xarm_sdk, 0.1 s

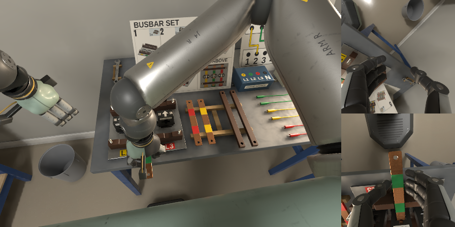R 327 37 54, 2 4 -100, 0 100 4, 32, tips 0 -25 145, 23 24 147, 0 24 147, -23 24 147. L 477 279 174, 33 4 -94, 72 63 28, 54, tips 0 37 145, 23 -35 147, 0 -35 147, -23 -35 147. Base. Head -9 56. Camera 125 -10 593, 55 -9 -83, -16 -99 0
right.set_servo_cartesian([326.6, 37.4, 53.7, 178.0, 1.3, 179.8])
right.set_gripper_position(216)
right.move_thumb(0.0, -25.5, 144.6)
right.move_index(23.0, 24.1, 146.7)
right.move_middle(0.0, 24.3, 146.6)
right.move_ring(-23.0, 24.3, 146.6)
left.set_servo_cartesian([477.3, 278.9, 174.0, 163.5, 10.3, 128.2])
left.set_gripper_position(362)
left.move_thumb(0.0, 36.7, 145.0)
left.move_index(23.0, -34.7, 146.7)
left.move_middle(0.0, -34.7, 146.7)
left.move_ring(-23.0, -34.7, 146.7)
base.move(0.0, 0.0, 0.0)
head.move(-8.9, 55.9)

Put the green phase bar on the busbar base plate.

right.set_servo_cartesian([296.6, 37.8, 51.9, 179.6, 1.8, 179.8])
right.set_gripper_position(219)
right.move_thumb(0.0, -25.2, 144.6)
right.move_middle(0.0, 24.0, 146.5)
right.move_ring(-23.0, 24.1, 146.5)
left.set_servo_cartesian([476.9, 279.5, 174.1, 163.5, 10.3, 128.2])
left.set_gripper_position(367)
left.move_thumb(0.0, 36.6, 145.1)
left.move_index(23.0, -35.1, 146.3)
left.move_middle(0.0, -35.1, 146.3)
left.move_ring(-23.0, -35.1, 146.3)
head.move(-8.8, 55.9)
